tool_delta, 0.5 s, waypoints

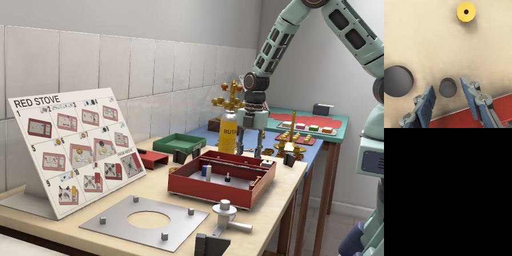R 229 382 1418, 0 100 -1, 89 0 -46, 46. Base. Camera 1236, 2 19 98, 100 -8 0

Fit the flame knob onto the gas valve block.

R500500511501500500500 B500501500
